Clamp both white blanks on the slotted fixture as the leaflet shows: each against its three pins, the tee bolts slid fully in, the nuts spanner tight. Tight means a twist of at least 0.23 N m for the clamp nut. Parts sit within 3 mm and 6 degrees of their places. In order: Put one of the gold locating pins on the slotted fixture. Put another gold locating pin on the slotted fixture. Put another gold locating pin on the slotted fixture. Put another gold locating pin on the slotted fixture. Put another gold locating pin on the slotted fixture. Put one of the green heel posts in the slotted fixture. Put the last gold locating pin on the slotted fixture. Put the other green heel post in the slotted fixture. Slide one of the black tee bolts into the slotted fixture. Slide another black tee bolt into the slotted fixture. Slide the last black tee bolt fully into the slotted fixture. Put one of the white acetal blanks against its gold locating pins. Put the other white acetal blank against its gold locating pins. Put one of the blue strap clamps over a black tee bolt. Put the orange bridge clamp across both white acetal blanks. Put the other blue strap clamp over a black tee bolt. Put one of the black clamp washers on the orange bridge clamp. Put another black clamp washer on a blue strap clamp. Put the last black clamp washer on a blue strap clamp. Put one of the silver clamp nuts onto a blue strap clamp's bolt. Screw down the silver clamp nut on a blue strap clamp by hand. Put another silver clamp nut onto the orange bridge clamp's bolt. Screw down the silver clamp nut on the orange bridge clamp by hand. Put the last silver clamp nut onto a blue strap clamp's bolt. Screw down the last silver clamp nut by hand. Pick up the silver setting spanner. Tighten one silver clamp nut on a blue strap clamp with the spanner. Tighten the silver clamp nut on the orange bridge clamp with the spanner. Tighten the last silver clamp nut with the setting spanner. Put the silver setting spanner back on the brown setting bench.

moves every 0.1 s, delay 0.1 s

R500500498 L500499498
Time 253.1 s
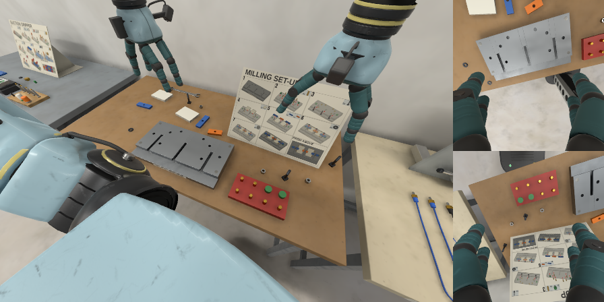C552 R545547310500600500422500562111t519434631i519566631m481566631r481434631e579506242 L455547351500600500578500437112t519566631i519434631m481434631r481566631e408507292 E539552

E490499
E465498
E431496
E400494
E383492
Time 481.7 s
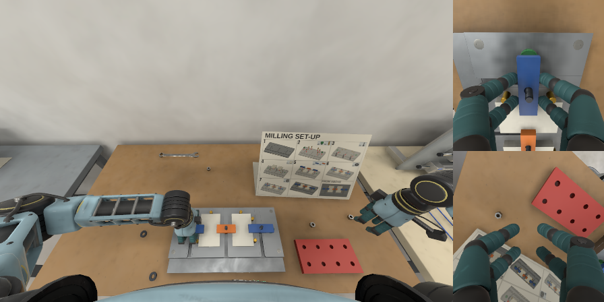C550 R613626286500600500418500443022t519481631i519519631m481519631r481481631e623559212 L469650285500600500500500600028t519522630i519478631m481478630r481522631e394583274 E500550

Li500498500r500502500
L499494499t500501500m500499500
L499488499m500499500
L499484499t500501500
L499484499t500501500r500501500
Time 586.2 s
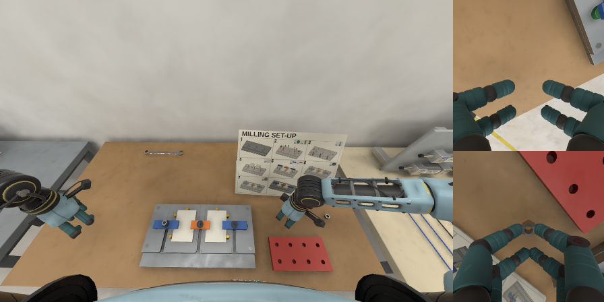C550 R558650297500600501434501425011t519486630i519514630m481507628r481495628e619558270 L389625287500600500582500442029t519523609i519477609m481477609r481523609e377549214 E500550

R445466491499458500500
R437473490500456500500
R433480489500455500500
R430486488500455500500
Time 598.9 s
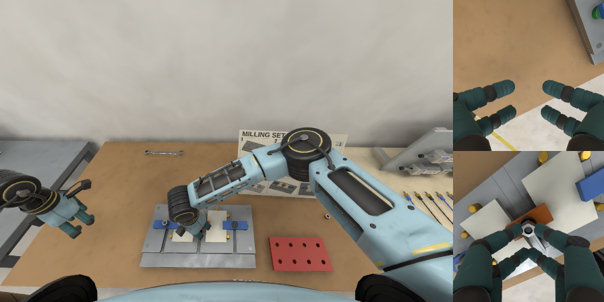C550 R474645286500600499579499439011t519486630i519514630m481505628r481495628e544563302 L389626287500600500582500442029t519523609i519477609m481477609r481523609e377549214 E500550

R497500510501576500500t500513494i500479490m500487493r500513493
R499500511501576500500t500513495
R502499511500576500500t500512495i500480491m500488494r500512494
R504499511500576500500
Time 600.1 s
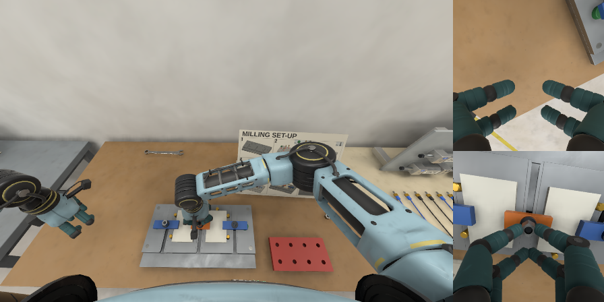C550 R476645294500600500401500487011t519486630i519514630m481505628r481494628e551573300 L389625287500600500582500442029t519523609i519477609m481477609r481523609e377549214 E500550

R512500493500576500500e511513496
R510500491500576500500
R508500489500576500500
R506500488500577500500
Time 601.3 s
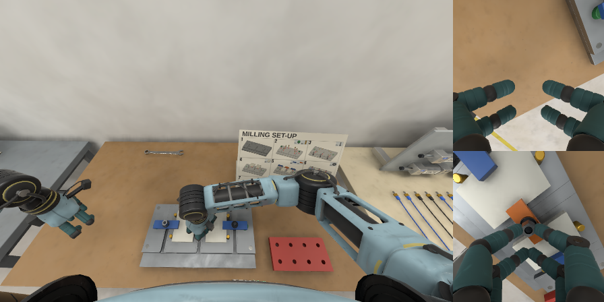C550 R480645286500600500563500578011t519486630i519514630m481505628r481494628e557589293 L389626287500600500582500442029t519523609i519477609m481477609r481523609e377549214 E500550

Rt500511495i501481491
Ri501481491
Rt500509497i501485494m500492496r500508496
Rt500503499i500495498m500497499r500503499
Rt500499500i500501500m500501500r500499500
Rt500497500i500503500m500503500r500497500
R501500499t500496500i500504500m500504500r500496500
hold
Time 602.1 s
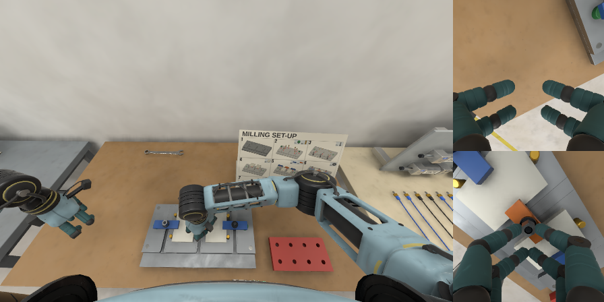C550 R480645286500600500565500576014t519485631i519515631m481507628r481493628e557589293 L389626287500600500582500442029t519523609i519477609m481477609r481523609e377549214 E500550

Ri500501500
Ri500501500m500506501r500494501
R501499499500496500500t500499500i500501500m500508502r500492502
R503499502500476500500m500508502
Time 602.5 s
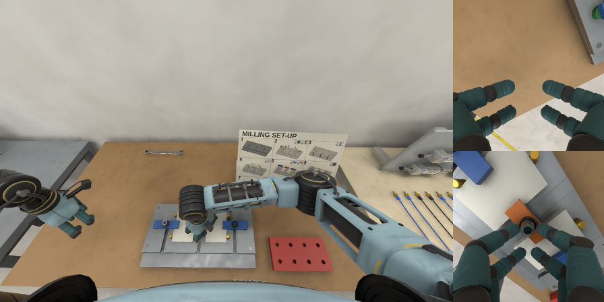C550 R480645286500600500565500576021t519481631i519518631m481512629r481487629e557589293 L389626287500600500582500442029t519523609i519477609m481477609r481523609e377549214 E500550

R504499506500453500500r500495502
R505500510500433500500i500501500m500503501r500497501e502478513
R504500511500424500500m500502501r500498501e500475514
R501499512500420501500e498474514
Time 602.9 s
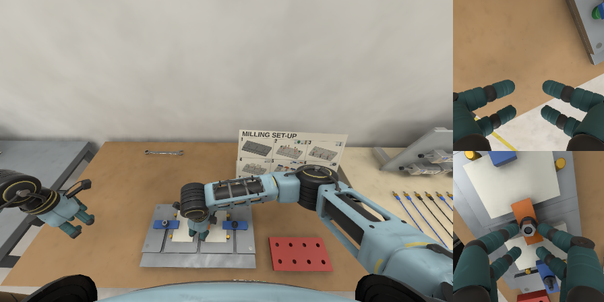C550 R481645288500600500523500597022t519480631i519519631m481519631r481481631e557586295 L389626287500600500582500442029t519523609i519477609m481477609r481523609e377549214 E500550

R498499512500419501500r500499500e495476512
R496499511500419501500e492478510
R494499509500419500500
R492499507500419500500
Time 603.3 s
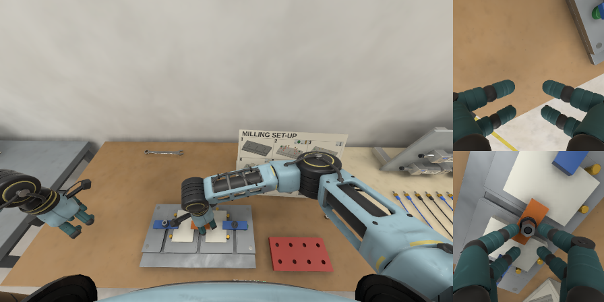C550 R480645292500600500441500580023t519480631i519520631m481520631r481480631e556578299 L389625287500600500582500442029t519523609i519477609m481477609r481523609e377549214 E500550

R490499505500418500500
R488499503500419500500
R488499500500419500500e483486502
R488500497500419500500e483485502
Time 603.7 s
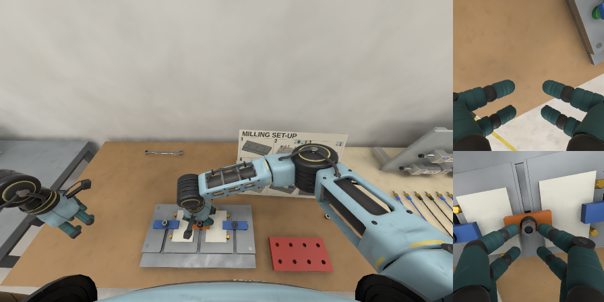C550 R477645294500600500400500506023t519480631i519520631m481520631r481480631e552573300 L389625287500600500582500442029t519523609i519477609m481477609r481523609e377549214 E500550

R489499494500418501500e482486501
R491500492500418501500e485487501
R493499490500418501500
R495500488500419500500
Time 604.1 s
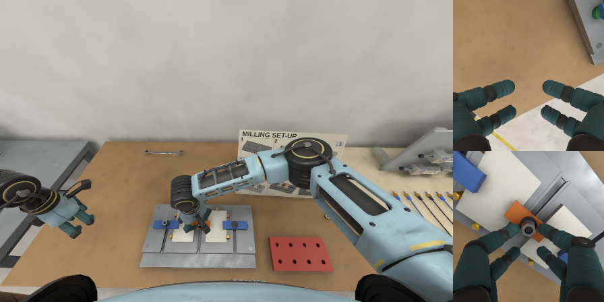C550 R474645293500600500424500435023t519480631i519520631m481520631r481480631e547569301 L389626287500600500582500442029t519523609i519477609m481477609r481523609e377549214 E500550

R497499487501419500500
R500499486501419500500
R502499486500419500500e494489501
R506499487500419500500e497487502
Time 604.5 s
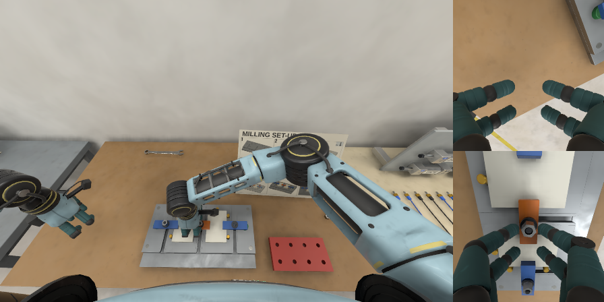C550 R472645289500600500512500401023t519480631i519520631m481520631r481480631e544566301 L389625287500600500582500442029t519523609i519477609m481477609r481523609e377549214 E500550

R508500488500419500500e498487502
R510500490500418500500e500489502
R511500492500422500500e501489502
R509499495500443500500
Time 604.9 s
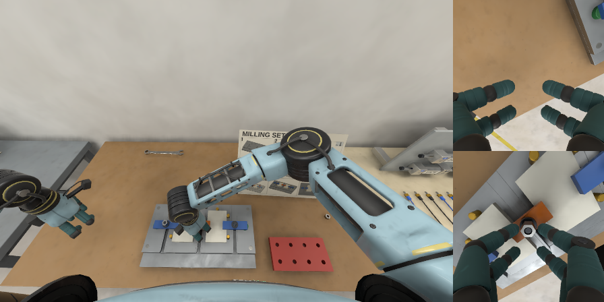C550 R474645285500600500584500445023t519480631i519520631m481520631r481480631e544562302 L389625287500600500582500442029t519523609i519477609m481477609r481523609e377549214 E500550

R506499497500467500500
hold
hold
hold
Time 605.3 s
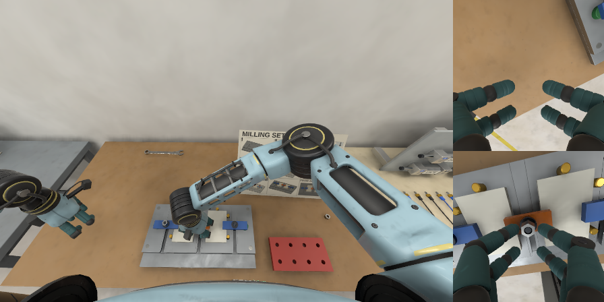C550 R476645285500600500598500481023t519480631i519520631m481520631r481480631e544560302 L389626287500600500582500442029t519523609i519477609m481477609r481523609e377549214 E500550

hold
Rt500504500i500496500m500495500r500505500
hold
Ri500496500m500495500
Rt500504500i500496500m500496500r500504500
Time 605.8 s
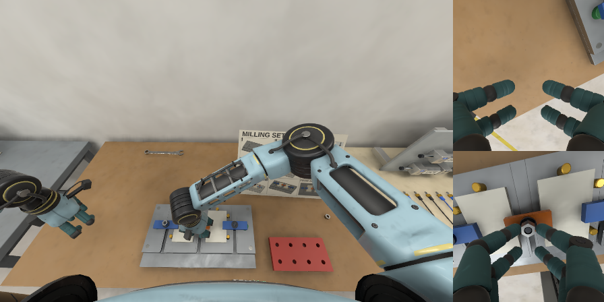C550 R476645285500600500598500482018t519483631i519518631m481517631r481483631e545560302 L389626287500600500582500442029t519523609i519477609m481477609r481523609e377549214 E500550

Rt500499500i500500501m500499499r500501500
Rt500505498i500491497m500490496r500509497
Rt500511495i500481491m500482491r500518491
Rt500516493i500476488m500477488r500523488
R501499499500503500500m500484491r500517491
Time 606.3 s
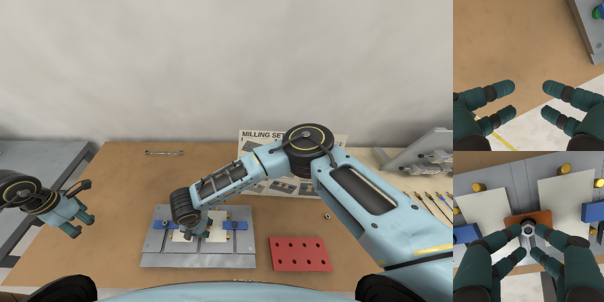C550 R476645285500600500598500482012t519485630i519514630m481507628r481493628e545560302 L389626287500600500582500442029t519523609i519477609m481477609r481523609e377549214 E500550

R498499500500522500500t500515494m500484492
R494499502500545500500
R492499504500563500500
R492500506500572500500
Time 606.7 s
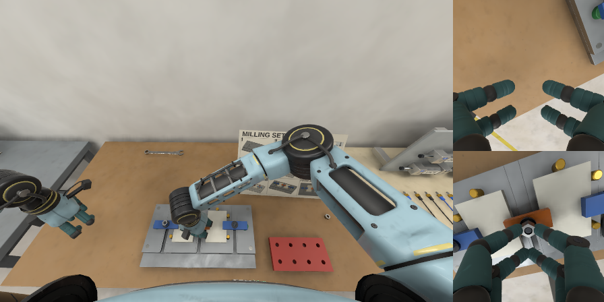C550 R475645285500600500594500465011t519486630i519514630m481505627r481494628e544561302 L389626287500600500582500442029t519523609i519477609m481477609r481523609e377549214 E500550

R493499508500575500500e498508498
R495500510500576500500
R497499511501576500500
R500499511501576500500
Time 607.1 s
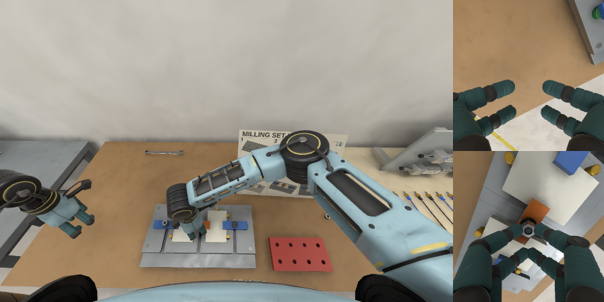C550 R473645287500600499542499409011t519486630i519514630m481505628r481494628e544564301 L389626287500600500582500442029t519523609i519477609m481477609r481523609e377549214 E500550

R502499511501576500500
R505499510500576500500
R507500510500576500500e509507500
R509499508500576500500
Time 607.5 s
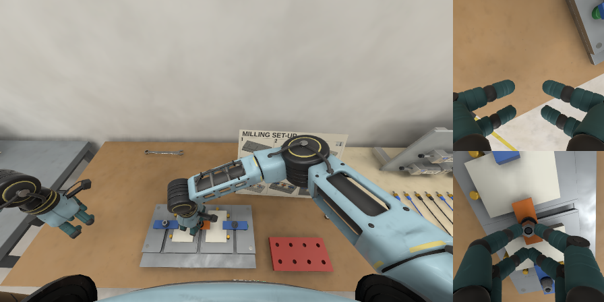C550 R472645291500600500472500404011t519486630i519514630m481505628r481494628e546568301 L389625287500600500582500442029t519523609i519477609m481477609r481523609e377549214 E500550

R511499507500576500500
R512499504500576500500
R513500502500576500500
R513499499500576500500
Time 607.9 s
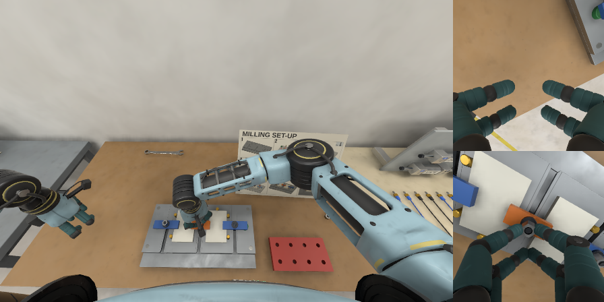C550 R475645294500600500407500464011t519486630i519514630m481505628r481494628e549570301 L389626287500600500582500442029t519523609i519477609m481477609r481523609e377549214 E500550

R513500497500576500500e513513497
R512499495500577500500e512512497
R511499493500577500500
R510499491500577500500
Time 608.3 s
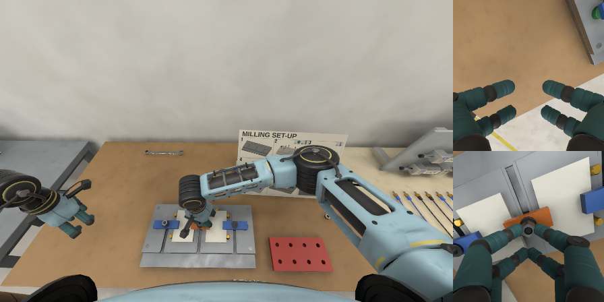C550 R479645293500600500410500544011t519486630i519514630m481505628r481494628e554575300 L389626287500600500582500442029t519523609i519477609m481477609r481523609e377549214 E500550

R508499489500576500500
R506500487500576500500
R503500487500576500500e503520490
R501499487500576500500e500520489
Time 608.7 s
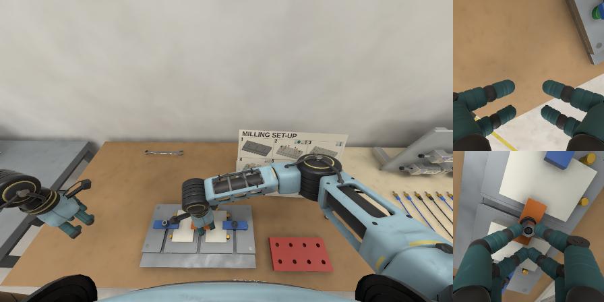C550 R481645290500600500471500596011t519486630i519514630m481505628r481494628e557581298 L389625287500600500582500442029t519523609i519477609m481477609r481523609e377549214 E500550

R498499488500576500500e498521488
R497499489500573500500e496521487
R497499491500554500500
hold
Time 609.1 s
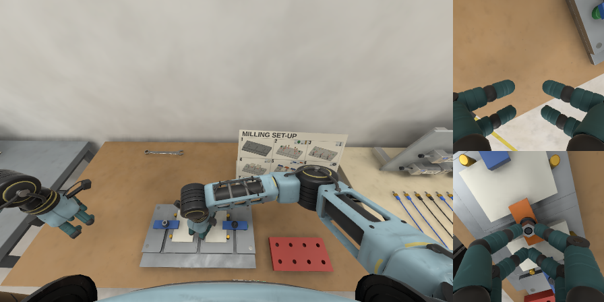C550 R481645287500600500549500587011t519486630i519514630m481505628r481494628e557587294 L389626287500600500582500442029t519523609i519477609m481477609r481523609e377549214 E500550

hold
hold
hold
hold
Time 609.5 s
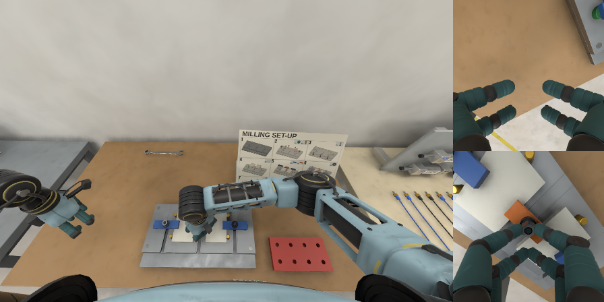C550 R480645286500600500571500571011t519486630i519514630m481505628r481494628e557589292 L389626287500600500582500442029t519523609i519477609m481477609r481523609e377549214 E500550

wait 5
Rt500507497i500488495m500492496r500508496
Rt500501500i500501500m500501500r500501500
Rt500498500i500502500m500502500r500498500
Rt500496500i500504500m500504500r500496500
Rt500496500
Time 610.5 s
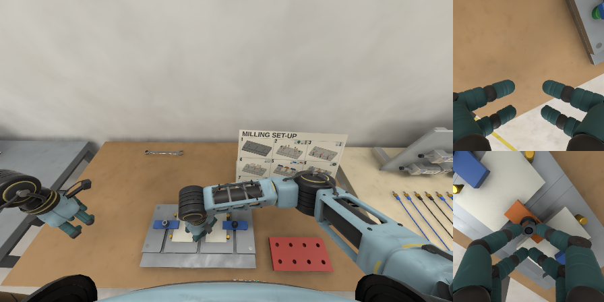C550 R480645286500600500571500571014t519485630i519516631m481507628r481493628e557589293 L389626287500600500582500442029t519523609i519477609m481477609r481523609e377549214 E500550

hold
Rt500499500m500506501r500495501
Ri500501500m500508502r500493502
R502499500500488500500t500499500m500508502r500493502
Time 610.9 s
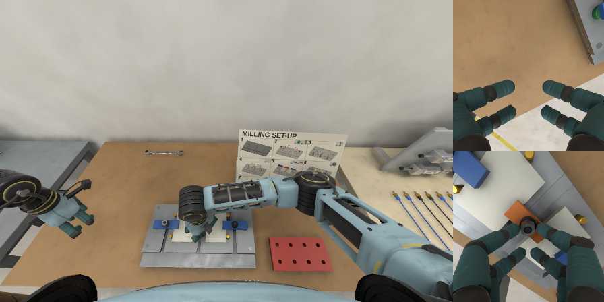C550 R480645286500600500571500571020t519481630i519518630m481510628r481489628e557589293 L389626287500600500582500442029t519523609i519477609m481477609r481523609e377549214 E500550

R504499503500467500500t500499501i500501501m500507502r500494502
R506499506500446500500t500499501
R506499509500433500500r500497501e503478513
R504500510500427500500e500475514
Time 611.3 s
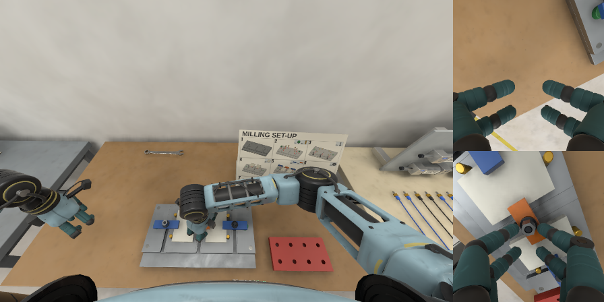C550 R481645287500600500542500591023t519480631i519520631m481519631r481481631e557587294 L389626287500600500582500442029t519523609i519477609m481477609r481523609e377549214 E500550

R501499511500425501500
R498499511500424501500
R496499511500424500500
R495499509500424500500
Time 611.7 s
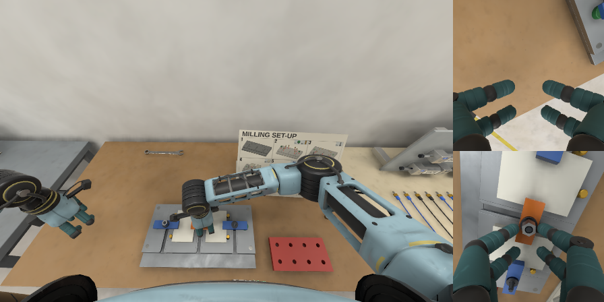C550 R481645291500600500464500593023t519480631i519520631m481519631r481480631e557580298 L389626287500600500582500442029t519523609i519477609m481477609r481523609e377549214 E500550

R493500508500425500500e488482506
R491499506500424500500e486481506
R490499504500424500500
R489499501500424500500
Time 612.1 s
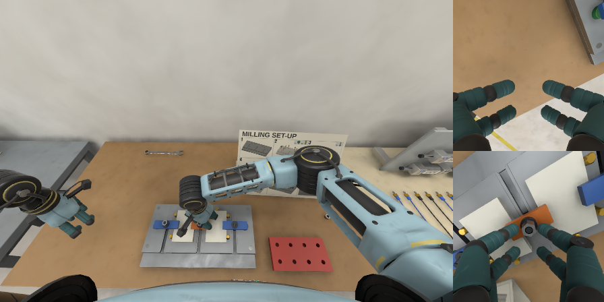C550 R479645293500600500412500547023t519480631i519520631m481519631r481480631e554575300 L389626287500600500582500442029t519523609i519477609m481477609r481523609e377549214 E500550

R489499498500425500500
R490499496500425500500
R490500494500425501500e486487501
R491499492500424501500
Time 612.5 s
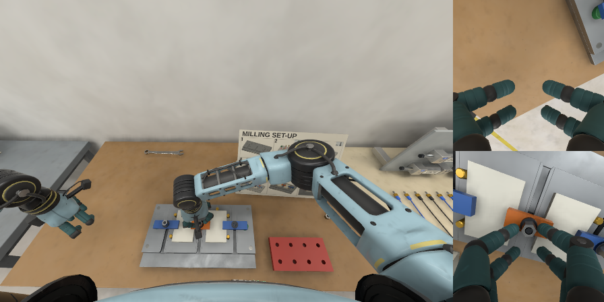C550 R475645293500600500405500469023t519480631i519520631m481519631r481480631e549571301 L389625287500600500582500442029t519523609i519477609m481477609r481523609e377549214 E500550

R493499490500424500500
R495499489500424500500
R497499488500424500500
R500500487500424500500
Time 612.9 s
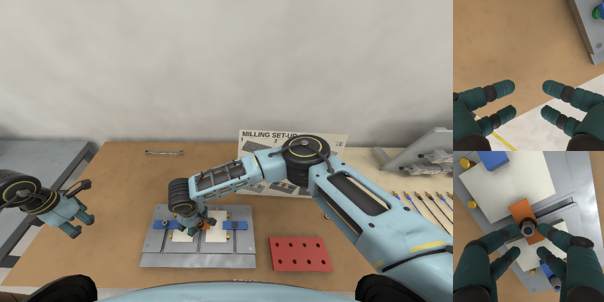C550 R473645290500600500467500406023t519480631i519520631m481519631r481480631e545567301 L389626287500600500582500442029t519523609i519477609m481477609r481523609e377549214 E500550

R502500487500424500500e495489501
R505500488500425500500e497487502
R507499488500425500500
R509499490500425501500
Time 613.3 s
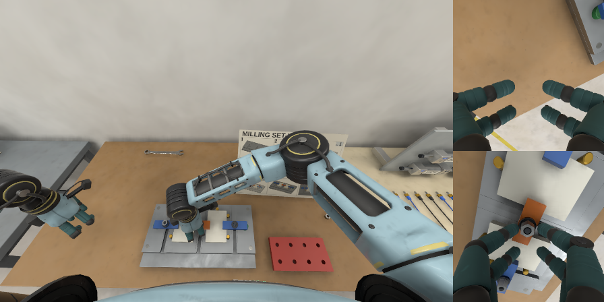C550 R473645287500600500546500411023t519480631i519520631m481519631r481480631e544564301 L389625287500600500582500442029t519523609i519477609m481477609r481523609e377549214 E500550

R510499491500424500500
R510500494500436500500
R507500496500458500500
hold
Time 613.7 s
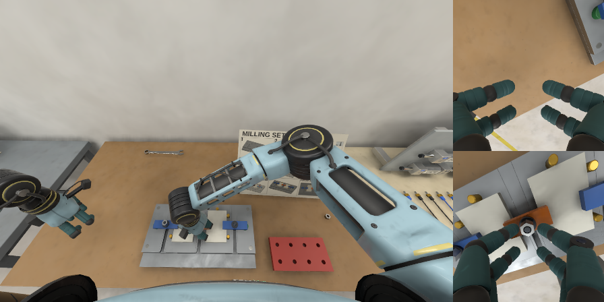C550 R475645285500600500595500468023t519480631i519520631m481519631r481480631e544561302 L389625287500600500582500442029t519523609i519477609m481477609r481523609e377549214 E500550

hold
hold
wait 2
Rt500505500i500494500m500496501r500505500
hold
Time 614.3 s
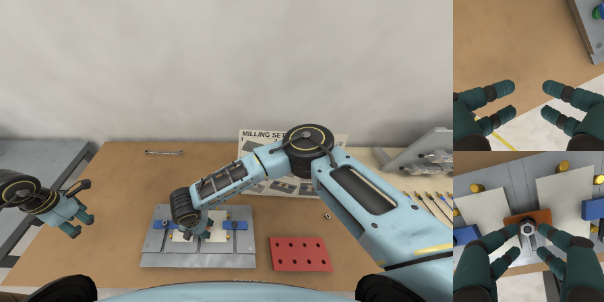C550 R476645284500600500598500479023t519480631i519520631m481519631r481480631e545561302 L389625287500600500582500442029t519523609i519477609m481477609r481523609e377549214 E500550

R501499499t500505500i500494500m500495500r500505500
Rt500502499i500497499m500497499r500503499
Rt500507497i500488495m500489495r500511496
Rt500513494i500479490m500481491r500519491
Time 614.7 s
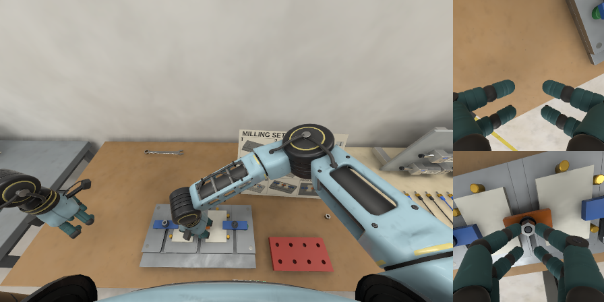C550 R476645284500600500598500478014t519484631i519515632m481515631r481485631e545561302 L389625287500600500582500442029t519523609i519477609m481477609r481523609e377549214 E500550

R499499500500512500500t500516493i500475487m500478489r500521489
R496499501500534500500m500485492e495503498
R493499503500555500500t500516493i500475487m500485492r500515492e496505498
R492499505500568500500
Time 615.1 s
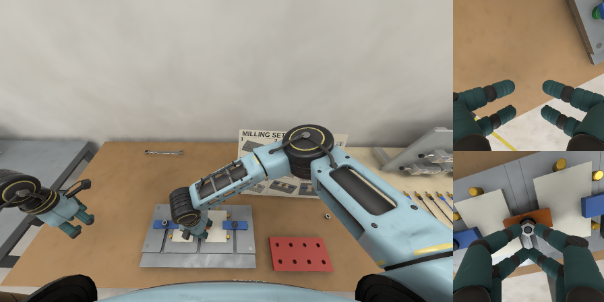C550 R475645284500600500595500468011t518486630i519513631m481505627r481494627e545561302 L389625287500600500582500442029t519523609i519477609m481477609r481523609e377549214 E500550

R493499508501573500500
R495499509501575500500
R497499510501576500500
R499499511500576500500i500476488m500487493r500514493e503507499
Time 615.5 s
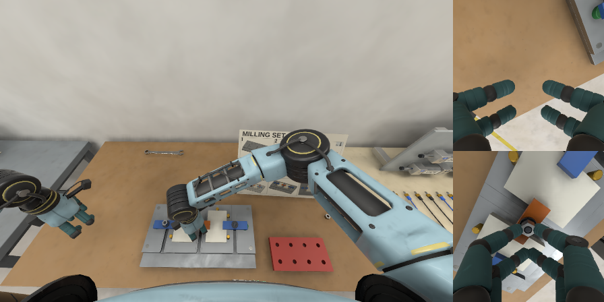C550 R473645287500600500548500412010t518486630i519513631m481505627r481494627e544564301 L389625287500600500582500442029t519523609i519477609m481477609r481523609e377549214 E500550

R502499511500577500500
R504499511500576500500
R506499510500576500500
R508499509500576500500t500515494i500477488r500513493
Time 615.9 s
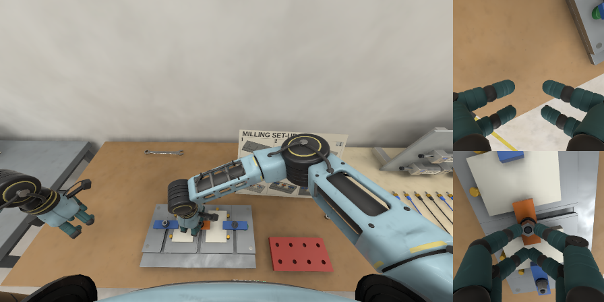C550 R473645290500600500469500405011t518486630i519513631m481505627r481495628e545567301 L389626287500600500582500442029t519523609i519477609m481477609r481523609e378549214 E500550

R510499507500576500500e511509500
R512499505500576500500e512508500
R513499502500576500500t500514494i500478489m500488494r500512493
R513499500500576500500
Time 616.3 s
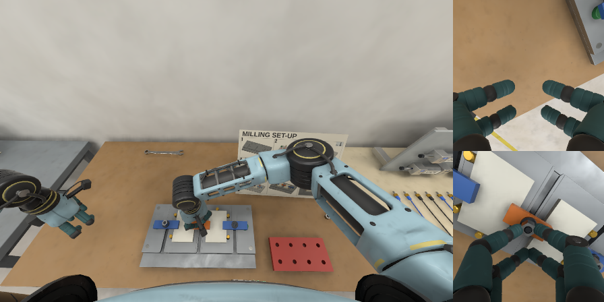C550 R475645293499600500409499458011t518486630i519513631m481505627r481494628e549570301 L389625286500600500582500442029t519523609i519477609m481477609r481523609e377549214 E500550

R513499498500577499500r500512494
R513499495500577499500m500489494r500511494
R512499493500577500500e512514496
R511499491500576500500
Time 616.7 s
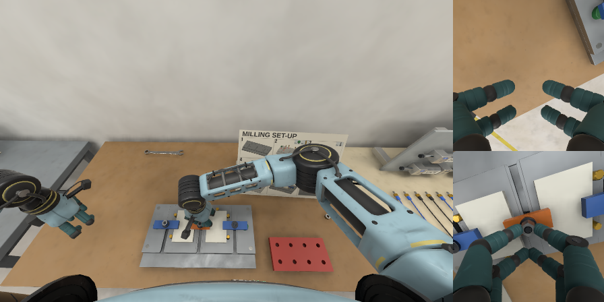C550 R479645293500600500407500538011t518486630i519513631m481506627r481495628e554574300 L389625286500600500582500442029t519523609i519477609m481477609r481523609e377549214 E500550

R509499489500576500500
R507499488500576500500
R504499487500576500500e504520491
R502499487500576500500e502521489
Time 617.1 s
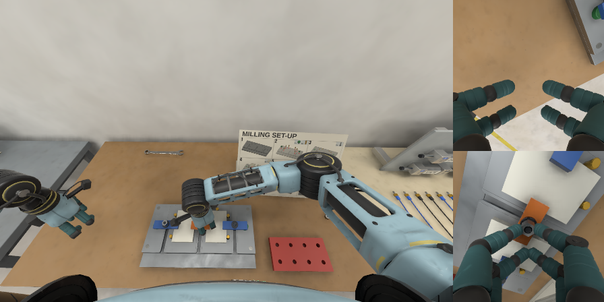C550 R481645291500600500464500593011t518486630i519513631m481506627r481495628e557579298 L389625286500600500582500442029t519523609i519477609m481477609r481523609e377549214 E500550

R499499487500576500500e499521488
R497499487500576500500e497523486
R496499490500564500500e496519488
R497499493500542500500
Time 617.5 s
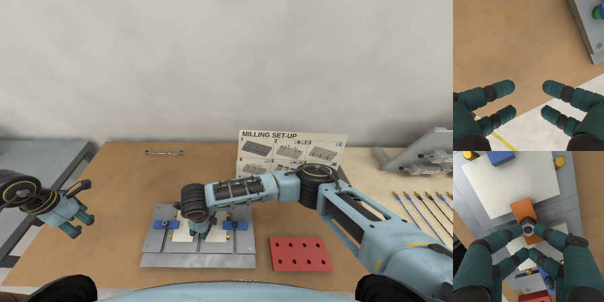C550 R481645287500600500534500594011t518486630i519513631m481506627r481495628e557586295 L389626287500600500582500442029t519523609i519477609m481477609r481523609e377549214 E500550

hold
R500499498501508501500
hold
Rt501513495i499479490
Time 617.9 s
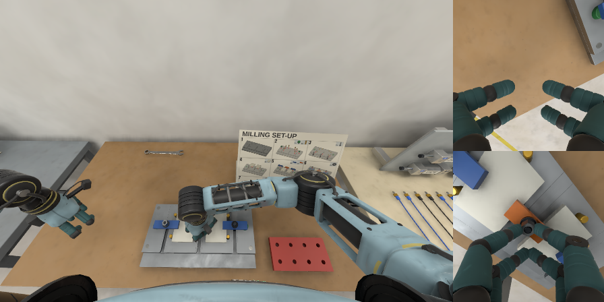C550 R480645286500600500573500568011t518486630i519513631m481506627r481495628e556589293 L389626287500600500582500442029t519523609i519477609m481477609r481523609e377549214 E500550

R502499499500500500500
hold
Rt500510496i499484493m500492496r500508496
R501499499t500504499i500494498m500497499r500503499
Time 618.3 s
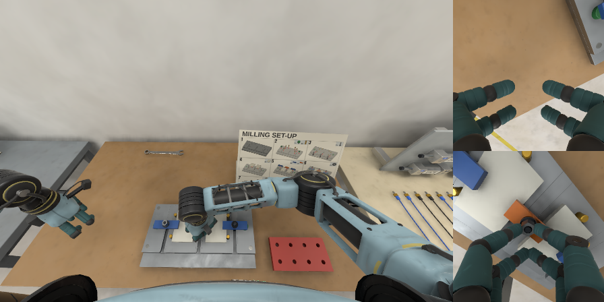C550 R480645285500600500573500568011t519486630i519513631m481506627r481494628e557589292 L389626287500600500582500442029t519523609i519477609m481477609r481523609e377549214 E500550

Rt500499500i500501500m500501500r500499500
Rt500497500i500503500m500503500r500497500
Rt500496500i500504500m500504500r500496500
hold
Ri500503500m500504501r500496501
Rm500506502r500493502
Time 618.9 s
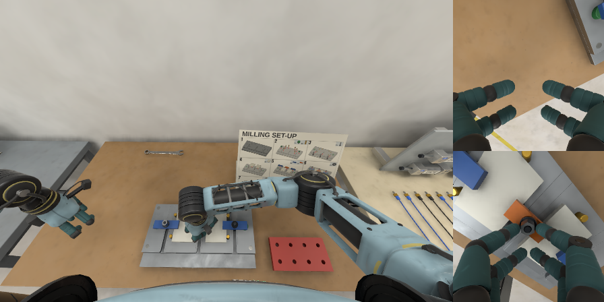C550 R480645286500600500573500568020t519481631i519518631m481510628r481490628e556589293 L389626287500600500582500442029t519523609i519477609m481477609r481523609e377549214 E500550

R501500500500496500500t500499500i500502500m500507502r500492502
R503500502500477500500m500507502r500493502
R505500505500454500500
R506500509500435500500m500504501r500497501
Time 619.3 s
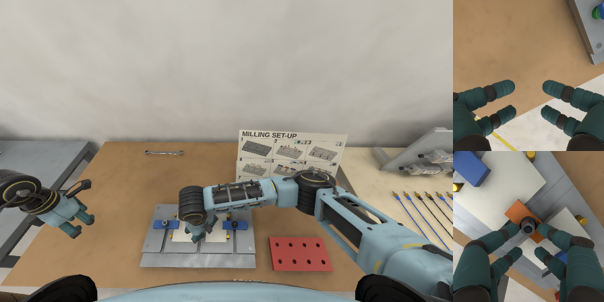C550 R480645286500600500566500576023t519480631i519520631m481517630r481482630e556589293 L389626287500600500582500442029t519523609i519477609m481477609r481523609e377549214 E500550

R505499511500426500500e502476514
R502499512500423501500e499474514
R500499511500422500500e496476512
R497499511500422500500e493477510
